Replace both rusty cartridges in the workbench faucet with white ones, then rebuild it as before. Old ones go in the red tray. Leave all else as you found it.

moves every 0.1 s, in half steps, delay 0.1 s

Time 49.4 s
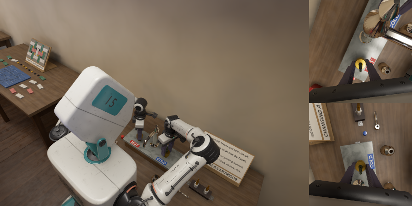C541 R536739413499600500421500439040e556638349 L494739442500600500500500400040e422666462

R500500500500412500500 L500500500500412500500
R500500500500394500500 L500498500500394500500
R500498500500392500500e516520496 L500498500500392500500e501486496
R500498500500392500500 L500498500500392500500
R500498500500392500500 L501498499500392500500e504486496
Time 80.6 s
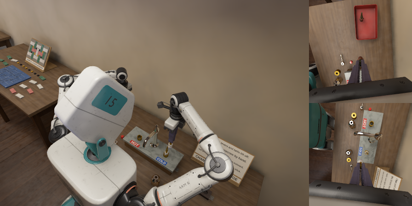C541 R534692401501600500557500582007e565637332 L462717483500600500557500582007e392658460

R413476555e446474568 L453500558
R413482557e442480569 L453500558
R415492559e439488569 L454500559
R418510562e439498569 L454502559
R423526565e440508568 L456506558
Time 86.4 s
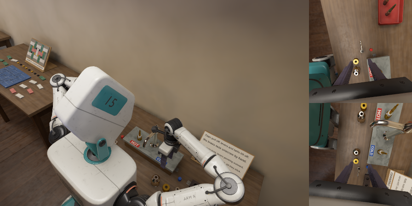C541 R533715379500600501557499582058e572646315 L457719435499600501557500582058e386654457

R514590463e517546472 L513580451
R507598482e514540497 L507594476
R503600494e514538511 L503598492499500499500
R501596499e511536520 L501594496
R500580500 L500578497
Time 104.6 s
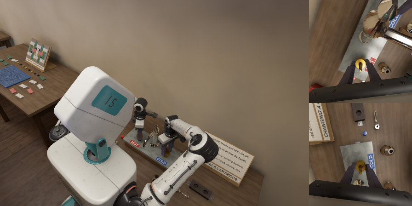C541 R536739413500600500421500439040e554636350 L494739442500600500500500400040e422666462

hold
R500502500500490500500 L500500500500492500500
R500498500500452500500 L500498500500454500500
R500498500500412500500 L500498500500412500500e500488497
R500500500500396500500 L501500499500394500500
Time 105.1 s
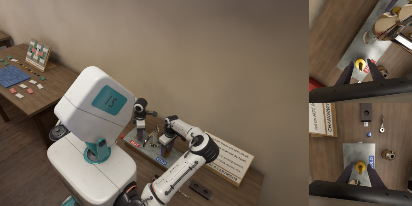C541 R536740413500600500438500421053e555637350 L494740442500600500524500403053e422666462

R500498500500392500500 L501498499500392500500e503488497
R500498500500392500500 L500498500500392500500
R500498500500392500500 L500498500500392500500e500486497
R500500500501392501500 L500498500500392500500
R500500500501392501500 L500498500501392501500e504486496
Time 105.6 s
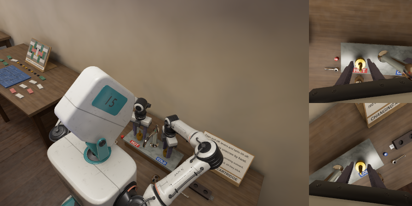C541 R536739413500600500536500407053e561645348 L494739442500600500596500471053e422663462

R500500500500390500500 L500500500501390501500
R500500500500390500500e508516500 L500500500500390500500e501486496
R500500500500392500500 L499502501500392500500
R500500500500392500500 L500500500500392500500e501486496
R500500500500392500500 L500500500500392500500
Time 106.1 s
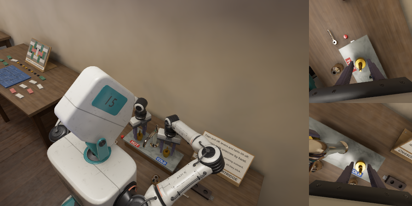C541 R536739413500600500599500484053e565650347 L494739442500600500573500568053e423659461

R501500501500392500500 L500500500500392500500e500482494
R500500500500392500500 L500500500500392500500
R500500500500392500500e507516499 L501500499500392500500
R499502499500392500500 L500500500500390500500
R500500500500392500500 L500500500500390500500e501482493
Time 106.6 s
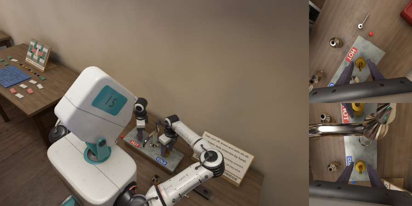C541 R536739413500600500564500577053e567656347 L494739442500600500478500598053e423655459

R500500500499392501500 L500500500500392500500
R500500500500390500500e503510500 L500498500500392500500e503480492
R500500500500390500500 L500500500500392500500
R500500500500392500500 L499500499500392500500e503480492
R500502500500392500500 L500500500500392500500
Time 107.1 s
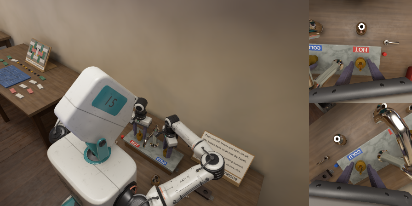C541 R536739413500600500465500594053e569660347 L494739442500600500405500530053e424650457

R500502500500392500500 L500500500500392500500e503478489
R500500500500392500500 L500500500500390500500
R500498500500392500500e501506501 L500500500500392500500e506474486
R500500500500390500500 L501500501501392499500
R500500500500398500500 L500500500500398500500
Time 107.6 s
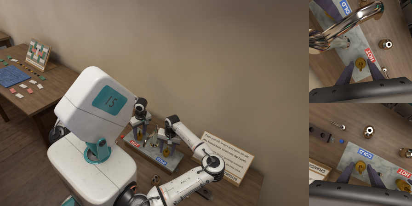C541 R536739413500600500404500528053e570663346 L494739442500600500419500441053e426644454

R500500500500438500500 L499500499500438500500
L500500500500480500500
hold
R500500500500500500460 L500500500500500500460
R500500500500500500460 L500500500500500500460
R500500500500500500460 L500500500500500500460
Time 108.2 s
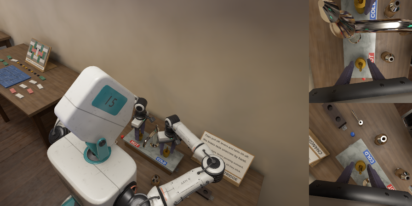C541 R536739413500600500402500480053e570665346 L494739442500600500456500410053e426641452

hold
R500500500500500500490 L500500500500500500460
R500500500500500500490
R500502500500508500490 L500500500500508500500
R500502500500546500500 L500500500500546500500e496506504
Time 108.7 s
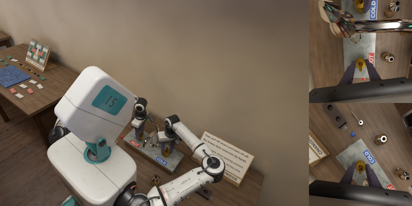C541 R536739413499600500402500480040e570665346 L494739442500600500456500410040e426641452

R500502500499588499500e496486501 L500502500500588500500
R500504500499606499500 L500502500500606500500
R500504500500608500500 L500502500499608499500e493526516
R500504500500608500500 L500504500499608499500
R500506500499608499500 L500504500500608500500
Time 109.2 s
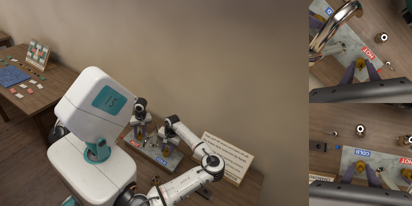C541 R536739413500600500415500553040e570663346 L494739442500600500406500465040e425646455

R500506500499608499500e494486503 L500506500500610500500e496520510
R500506500500608500500 L500506500500610500500
R500506500500608500500 L500506500500608500500
R500506500500610500500e494486503 L500506500500608500500e499520507
R500506500500610500500 L501506501499610501500
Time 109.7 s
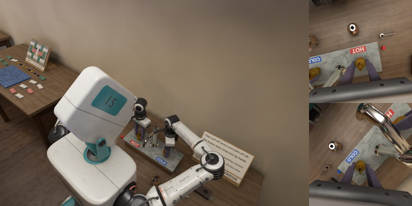C541 R536739413500600500513500599040e569659347 L494739442500600500429500571040e423652458

R500506500500608500500 L501506501499610501500e499518507
R500506500500608500500 L501506501500608500500
R500506500500608500500 L500506500500608500500e497516506
R500506500500608500500e491482503 L500506500500608500500
R500506500500610500500 L501506499500608500500
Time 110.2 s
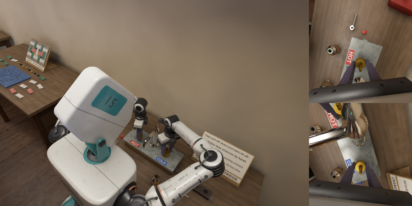C541 R536739413500600500587500548040e567655347 L494739442500600500515500599040e423656460

R500506500500610500500 L501506499500610500500
R500506500500608500500e490482504 L501506499500610500500e499514504
R500506500500608500500 L501506499500608500500
R500506500500608500500 L501506499500608500500e500512503
R500506500500608500500 L501506499499610501500
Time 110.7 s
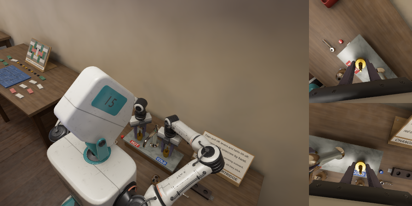C541 R536739413500600500586500449040e565650347 L494739442500600501593500537040e423660461

R500506500500608500500e484476504 L501506499499610501500e500512503
R500506500500610500500 L500506500499608501500
R500506500500610500500 L500506500500608500500
R500506500500608500500 L500506500500610500500e501508501
R500506500500608500500 L500506500500610500500
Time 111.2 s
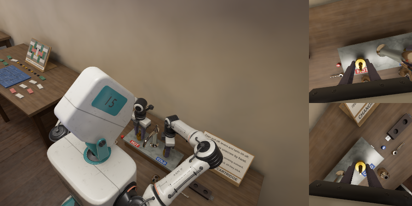C541 R536739413500600500499500400040e561644348 L494739442500600500579500439040e422664462

R500506500500608500500 L500506500500608500500
R500506500500602500500 L500506500500602500500e501510501
R500506500500564500500 L500506500500564500500
hold
hold
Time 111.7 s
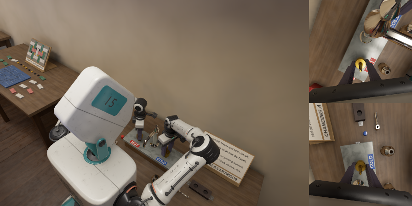C541 R536739413500600500421500439040e556638349 L494739442501600500500500400040e422666462

hold
R500506500500500500513 L500506500500500500513
hold
hold
hold
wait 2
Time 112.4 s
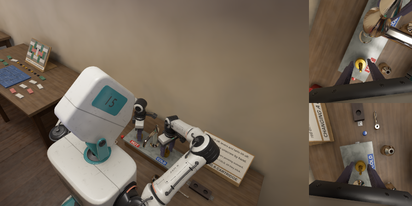C541 R536740413500600500420500439053e556638350 L494740442501600500499500400053e422666462

R500500500500474500500 L500498500500474500500
R500500500500430500500 L500498500500430500500
R500498500500400500500 L500498500500402500500e503488497
R500498500500392500500 L500498500500392500500
R500498500500392500500e516520496 L500498500500390500500
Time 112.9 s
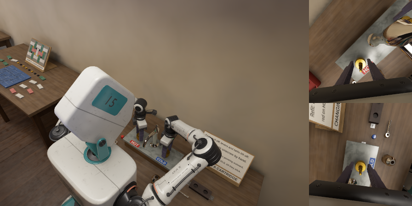C541 R536740413500600500456500410053e559641349 L494740442501600500543500410053e422665462

R500500500500392500500 L500500500499392501500e504486496
R500498500500392500500 L500498500500392500500
R500498500500392500500 L500498500500392500500
R500500500500390500500 L500500500500392500500e503490497
R500500500501390501500 L500500500500390500500
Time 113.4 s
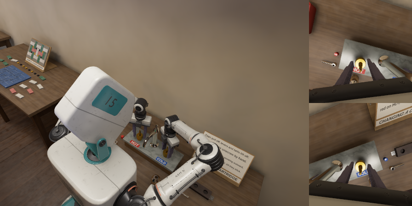C541 R536739413500600500554500416053e563648348 L494739442500600500600500492053e422662461

R500500500501392501500e510516496 L500500500500392500500e503484494
R500500500500392500500 L500500500500392500500
R499500501500392500500 L500500500500390500500
R501500501500392500500 L500500500500392500500e503484494
R501502499500392500500 L500500500500392500500
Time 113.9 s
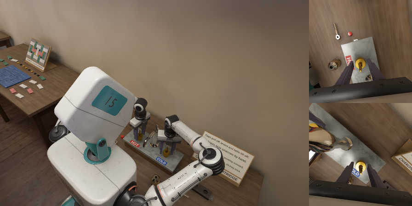C541 R536739413500600500600500505053e566653347 L494739442500600500557500582053e423659460

R500500500500392500500 L500500500500392500500e503482494
R499500501500392500500 L500500500500392500500
R500500500500392500500e504510499 L500500500500390500500e503484494
R499502499500390500500 L499502499499390499500
R500500500500390500500 L500500500499392499500e501482493
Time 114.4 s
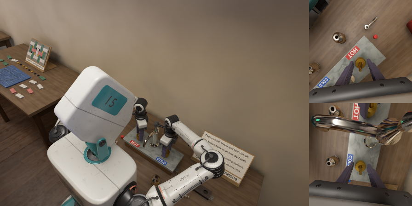C541 R536739413500600500547500589053e568658347 L494739442500600500458500591053e423654459

R500500500500392500500 L500500500499392501500
R500500500500392500500 L500498500500392500500e504480490
R500500500500392500500 L500500500500392500500
R500500500499392499500e501508501 L500500500500392500500e506478489
R500500500500392500500 L500500500500392500500
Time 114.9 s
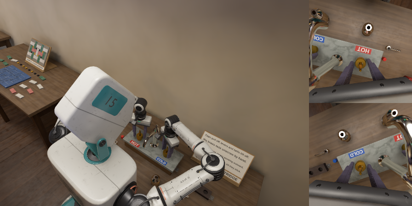C541 R536739413500600500447500585053e569662347 L494739442500600500400500510053e424649457

R500502500500390500500 L500500500500392500500e506476486
R500502500500390500500 L501500499500392500500
R500500500500392500500e500506503 L500500500500390500500
R500500500500418500500 L500500500500416500500
R500500500500460500500 L500500500500462500500
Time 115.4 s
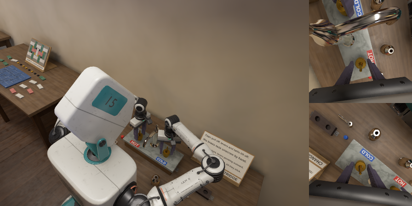C541 R536739413500600500400500497053e570665347 L494739442500600500441500419053e426642453

hold
hold
R500498500500502500460 L500500500500500500460
R500500500500502500460 L500500500500500500460
R500500500500500500460 L500500500500500500460
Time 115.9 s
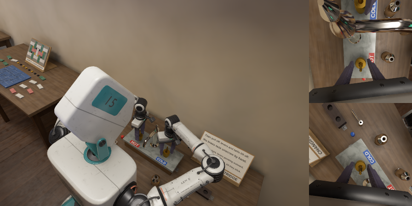C541 R536739413500600500402500480053e570665347 L494739442500600500456500410053e426641452

L500500500500500500460
L500500500501500499490
R500500500500500500490 L500500500501500499490
R500500500500524500490 L500500500500524500490
R500502500500566500490 L500500500500566500500e497512508
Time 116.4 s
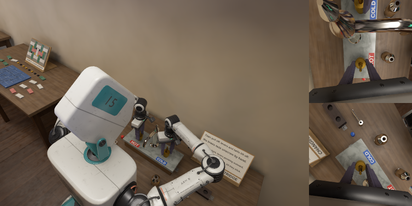C541 R536739413500600500402500482040e570665347 L494739442500600500454500411040e426641452

R500502500500594500500 L500502500500594500500
R500502500500602500500 L500502500500602500500
R500504500500602500500 L500502500500602500500e494522511
R500504500500602500500e496486501 L500504500500602500500
R500504500500604500500 L500504500500604500500
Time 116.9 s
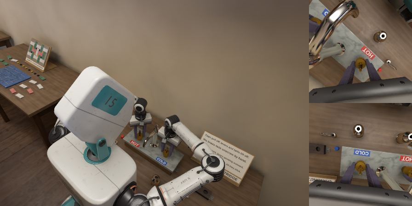C541 R536739413500600500424500565040e570663347 L494739442500600500402500480040e425646455

R500506500500604500500 L500506500500604500500
R500506500500602500500 L501506501500602500500e497520508
R500506500500602500500 L501506501500602500500
R500506500500604500500e494484503 L501506501500604500500e499518507
R500506500500604500500 L501506501500604500500
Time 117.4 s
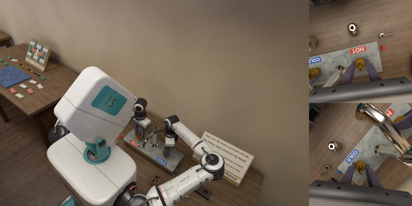C541 R536739413500600500513500599040e569660347 L494739442500600500429500571040e424652458

R500506500500602500500 L501506501500602500500
R500506500500602500500 L501506501500604500500e497516506
R500506500500604500500 L501506501500604500500
R500506500500604500500e493482501 L503506500500602500500
R500506500500602500500 L501506499500602500500
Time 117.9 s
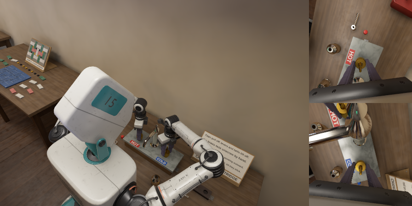C541 R536739413500600500590500544040e567656347 L494739442500600500520500598040e423657460

R500506500500602500500 L501506499500604500500e503512503
R500506500500604500500 L501506499500604500500
R500506500500604500500 L501506499500604500500
R500504500500604500500e489478503 L500504500500606500500e500512503
R500504500500608500500 L500504500500608500500
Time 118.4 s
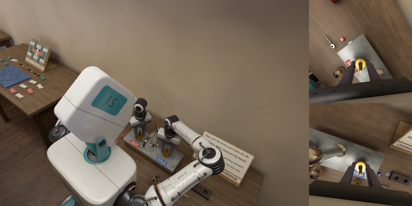C541 R536740413500600500587500451041e566652347 L494740442500600500592500539041e422661461

R500502500500608500500 L500504500500606500500
R500502500500606500500 L500502500500606500500e501508501
R500502500500582500500 L500502500500584500500
R500500500500542500500 L500502500500542500500
hold
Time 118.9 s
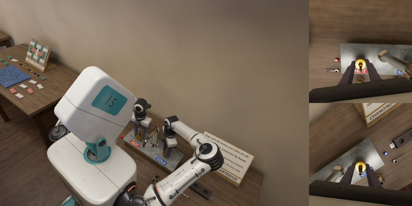C541 R536740413500600500520500402041e563647348 L494740442500600500590500456041e422663462

hold
R500500500500502500518 L500502500500502500517
hold
hold
hold
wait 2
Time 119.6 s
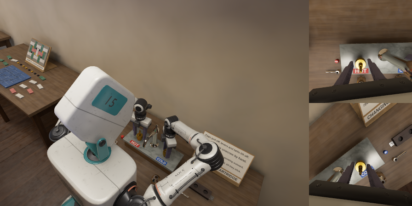C541 R536740413500600500518500402058e562646348 L494740442500600500589500454057e422663462

R500500500500492500500
R500500500500456500500 L500498500
R500500500500418500500
R501498501500402500500e509516497 L501498499
R500496500500406500500 L500494500
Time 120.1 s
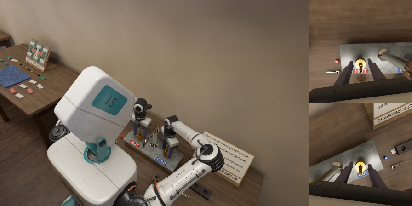C541 R536740413500600500549500413058e564648348 L494740442500600500589500454057e422663462

R500480500500440500500 L500480500
R500464500 L500464500
R500452500 L500452500
R500446500 L500446500e499470493
R500446500 L500446500
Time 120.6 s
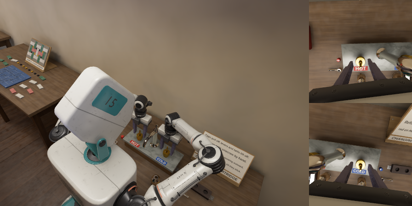C541 R536733413500600500582500443058e564648346 L494733442500600500589500454057e422661461

R500446500500498500500 L499448499500498500500
R499456493500486500500 L497456494500488500500
R496466487500474500514 L493468490500476500514
R489478477500470500500 L487478479500470500500
R486486469500468500500 L480486472500470500500
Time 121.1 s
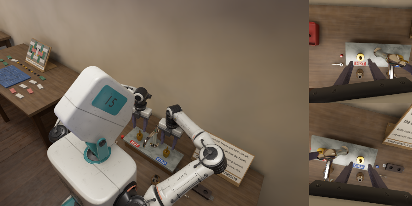C541 R536721412500600501586500449058e564643342 L494721441500600500591500460057e420654460

R483492460500466500500 L476492465499470501500e489480494
R480498457497466500500 L475496460499468501500
R480500455497466500500 L472498460501468501500
R480500455499466501500e507496470 L472500460500468500500
R479500453500466500500e507496470 L473500459500468500500
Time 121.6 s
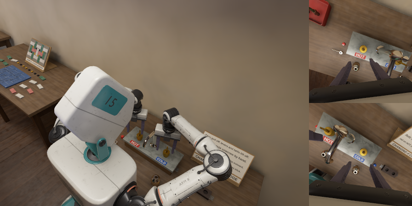C541 R531718401500600500598500482072e567643336 L487718431500600501600500491071e417649458

R479500453500466500500 L472500457499470501500
R480500455499468501500 L472500457499470501500
R480502455499468501500 L473502459500468500500
R482504456500466500500 L475504463500468500500e493484493
R483506460500466500500 L478508466499468501500e496484493
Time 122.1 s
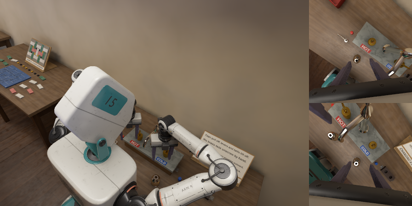C541 R525718388500600500599500515072e569643328 L479718420500600501598500522071e415646457

R485514467499466501500 L482516473499468501500e500490494
R489522474497466500500 L486524477499470501500e503494497
R492532483497466500500 L490532484500470500500e506500500
R496538490500468500500 L493540490500468500500e507504501
R497544494500468500500 L496546496499468499500e508508503
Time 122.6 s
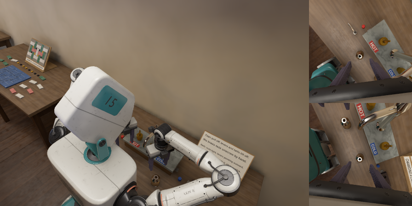C541 R522722380500600500590500543072e571647325 L475722413500600500588500547071e415643455

R499548499500466500500 L500548500499470499500e511510503
R500550500500466500500 L500548500500470500500
R500552500500468500500 L500548500500468500500
R500548500500468500500 L500546500500470500500
R500544500500470500500 L500542500500474500500
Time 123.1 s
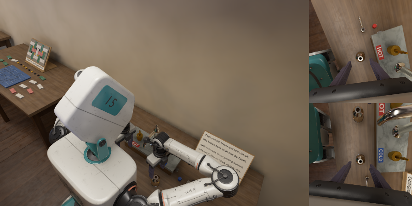C541 R521736379500600500569500572072e574654328 L474737412500600500567500574071e418646456

R500538500500482500500e503514509 L500536500500484500500
R500530500501492501500 L500530500500494500500
R500516500 L500516500
R500504500500500500500
hold
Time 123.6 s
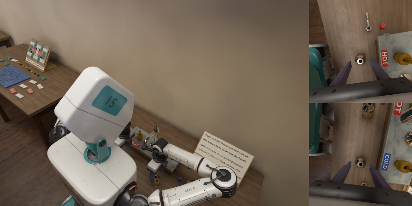C541 R521745379500600500557500582072e575659330 L474745412500600500557500582071e422650457

hold
R500516500 L500516500500498500500
R500534500 L497532500
R500544500 L499544501
R500544500 L499546501e516516504
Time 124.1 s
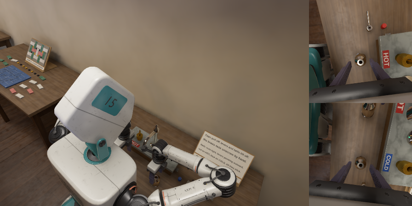C541 R521749379500600500557500582072e575660331 L474749412500600500556500583071e423652458

R500538500 L500538500
R500528500500498500500 L500526500
R499514499 L500514500
R499504501
hold
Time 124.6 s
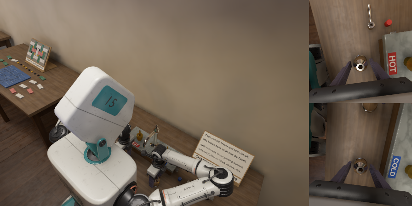C541 R521758379500600500557500582072e575665334 L474758412500600500556500583071e426656459

hold
R500500500500500500460 L500500500500500500460
R500498500500500500460 L500500500500500500460
R500498500500500500460 L500500500500500500460
R500500500500500500460
R500500500500500500490
